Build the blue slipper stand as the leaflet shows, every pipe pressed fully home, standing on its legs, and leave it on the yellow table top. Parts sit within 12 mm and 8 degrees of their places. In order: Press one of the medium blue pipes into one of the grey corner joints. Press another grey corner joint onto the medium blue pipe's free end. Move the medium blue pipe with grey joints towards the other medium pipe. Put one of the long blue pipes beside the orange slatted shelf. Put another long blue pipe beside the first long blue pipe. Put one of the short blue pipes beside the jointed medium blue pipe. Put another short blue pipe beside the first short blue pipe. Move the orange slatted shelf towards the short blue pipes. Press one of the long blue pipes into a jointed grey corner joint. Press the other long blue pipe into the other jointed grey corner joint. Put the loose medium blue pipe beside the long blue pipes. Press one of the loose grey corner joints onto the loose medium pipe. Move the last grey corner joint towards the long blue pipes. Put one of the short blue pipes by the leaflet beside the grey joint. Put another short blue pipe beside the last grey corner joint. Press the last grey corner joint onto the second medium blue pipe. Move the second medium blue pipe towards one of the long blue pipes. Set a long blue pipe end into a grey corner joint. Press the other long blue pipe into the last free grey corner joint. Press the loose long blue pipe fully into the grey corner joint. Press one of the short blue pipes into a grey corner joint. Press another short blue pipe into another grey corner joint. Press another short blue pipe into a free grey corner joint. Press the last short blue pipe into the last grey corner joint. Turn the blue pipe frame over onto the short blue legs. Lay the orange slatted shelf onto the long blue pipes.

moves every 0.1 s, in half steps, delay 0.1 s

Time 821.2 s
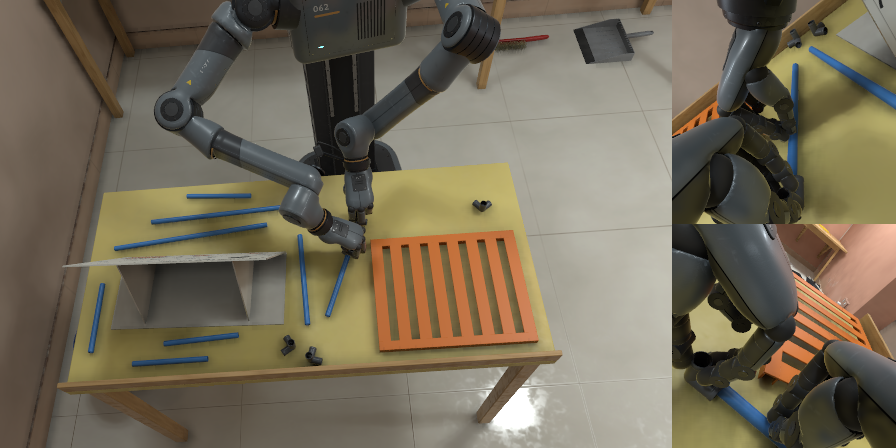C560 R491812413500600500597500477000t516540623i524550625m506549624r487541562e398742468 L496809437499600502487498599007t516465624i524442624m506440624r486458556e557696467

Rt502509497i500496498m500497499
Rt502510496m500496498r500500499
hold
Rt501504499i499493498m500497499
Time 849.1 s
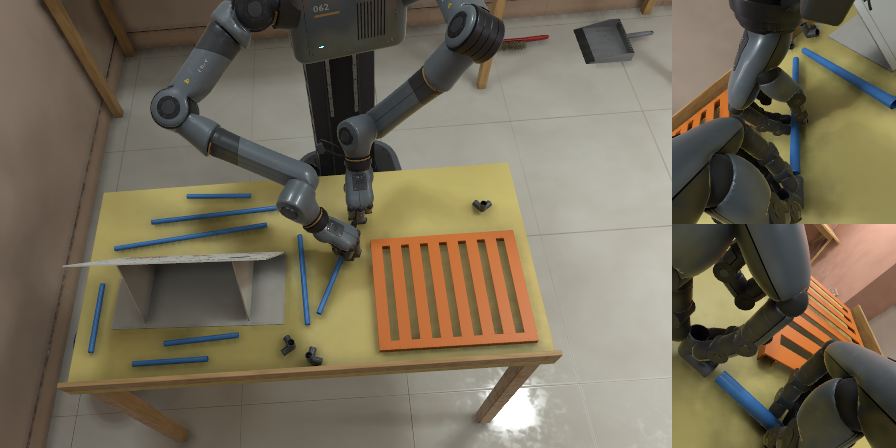C560 R487813412495599487596501472006t517531624i524555624m506553625r486543556e394743472 L495809438498600503491496600007t516466624i524443624m506440624r486458556e559696468

R500492506488498505500
R502496504493500502500
R503498505 Lt503480493m500506497
R502500504
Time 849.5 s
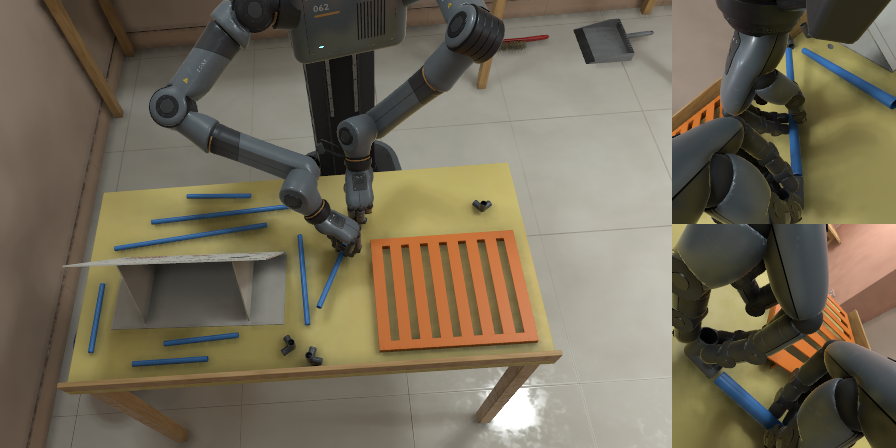C560 R488811413494598481596501472006t517531624i524555624m506553625r486543556e393744473 L495809438498600503491496600007t516466624i524443624m506440624r486458556e559696467

R502500504
hold
R500498500
R500498500503500500500
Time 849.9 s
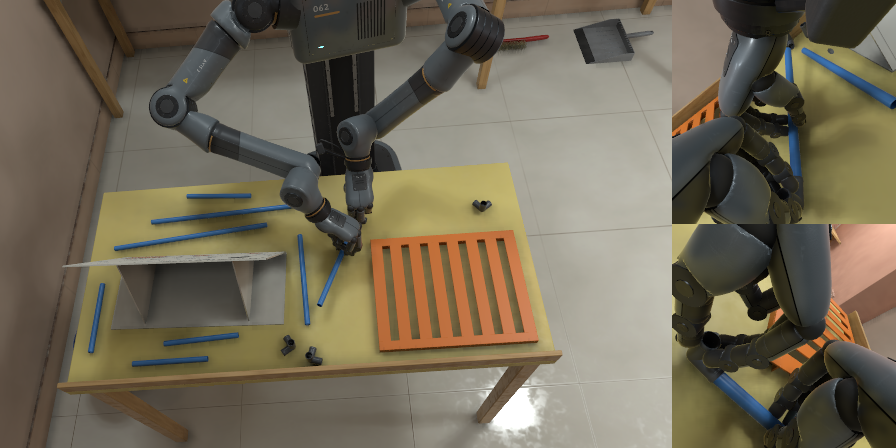C560 R488811414494598481596501473006t517531624i524555624m506553625r486543556e393744473 L495809438498600503491496600007t516465624i524443624m506440624r486458556e559696467

R500498500504500498500
R500506500512500495500
R500514500519500493500
R501514501518500495500
